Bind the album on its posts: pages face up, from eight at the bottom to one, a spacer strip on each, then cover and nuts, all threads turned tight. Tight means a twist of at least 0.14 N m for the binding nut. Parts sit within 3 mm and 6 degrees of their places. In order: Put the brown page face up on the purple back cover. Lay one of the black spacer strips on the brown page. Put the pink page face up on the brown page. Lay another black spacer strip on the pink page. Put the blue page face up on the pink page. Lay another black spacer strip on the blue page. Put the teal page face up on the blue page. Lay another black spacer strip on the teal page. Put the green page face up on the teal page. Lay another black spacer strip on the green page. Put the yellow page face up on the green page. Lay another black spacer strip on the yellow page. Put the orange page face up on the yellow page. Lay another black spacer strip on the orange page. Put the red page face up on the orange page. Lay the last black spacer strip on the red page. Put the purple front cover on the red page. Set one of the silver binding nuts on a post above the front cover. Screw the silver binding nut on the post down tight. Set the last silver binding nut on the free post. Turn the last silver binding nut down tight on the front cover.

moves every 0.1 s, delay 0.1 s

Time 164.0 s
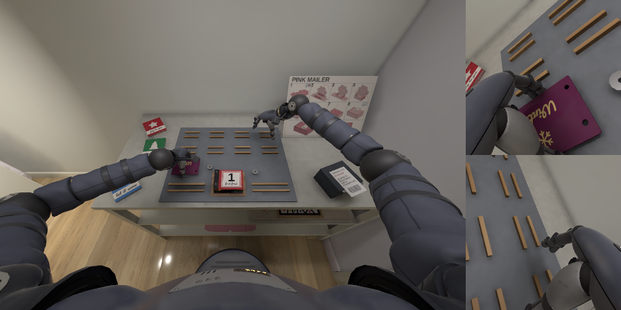C552 R540636387499600501429499571096t515491624i524602626m506602625r490540566l479539559e597586302 L449652348500600501502501400086t515503624i524403625m506402625r490460560l479460554e384592275 E500552

L503484498500506501500
L508474496500515500500r500499498l500499498
L514468494500527499500
L520469492500537500500e489474502
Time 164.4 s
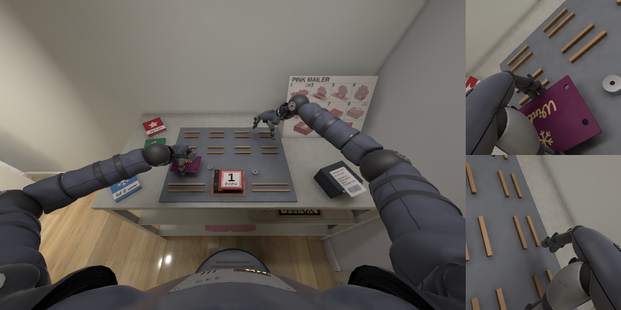C552 R540636387499600501429499571096t515491624i524602626m506602625r490540566l479539559e597586302 L452643347500600501486501401086t515503624i524403625m506402625r490459558l479459552e383589276 E500552

L523477490500544500500r500499499l500499499
L525488489499547500500
L525496490499547499500
L526499490500547499500r499499499
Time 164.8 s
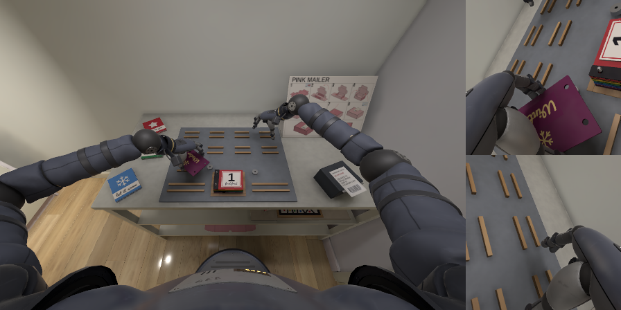C552 R540636387499600501429499571096t515491624i524602626m506602625r490540566l479539559e597586302 L461635343500600501429500429086t515503624i524403625m506402625r490458557l478458551e380580278 E500552

L526500490500547499500
L525501489500547500500
L526500489500547500500
L526500489499547500500
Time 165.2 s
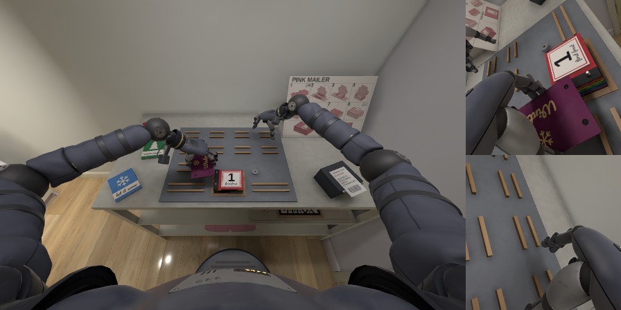C552 R540636387499600501429499571096t515491624i524602626m506602625r490540566l479539559e597586302 L472635339500600501400501490086t515503624i524403625m506402625r490457556l478458551e387580286 E500552

L525500490499548499500
L525500490500548499500e543503532
L526500489501547500500e546499531
L525500489500546500500e550497529
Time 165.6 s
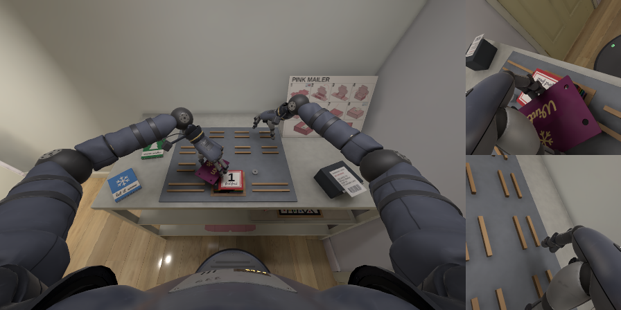C552 R540635387499600501429499571096t515491624i524602626m506602625r490540566l479539559e597586302 L483635334501600499418501557086t515503624i524403625m506402625r490457556l478458551e403582299 E500552

L525499489500546500500
L525499490500546500500
L522500491500542500500
L517500493500533500500
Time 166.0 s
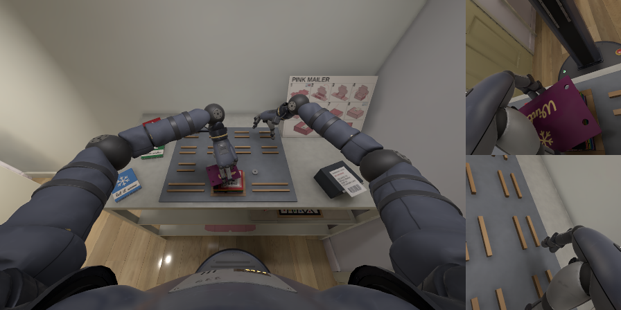C552 R540635387499600501429499571096t515491624i524602626m506602625r490540566l479539559e597586302 L494635330501600499473502596086t515503624i524403625m506402625r490457556l478458551e424581310 E500552

L511500495500521500500
L505500497501510501500
hold
L500500500500500500500
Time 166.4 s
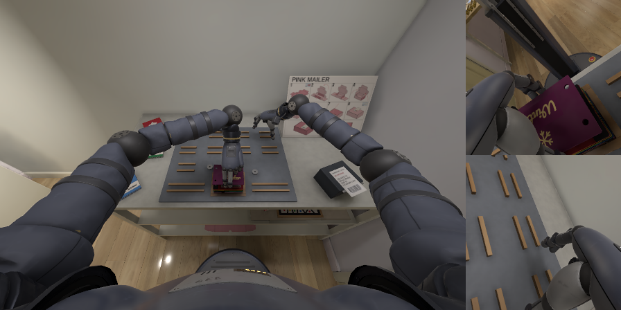C552 R540635387499600501429499571096t515491624i524602626m506602625r490540566l479539559e597586302 L498635328500600499500501600086t515503624i524403625m506402625r490457556l478458551e436581313 E500552

hold
L500500500
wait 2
L499501499
L498502499
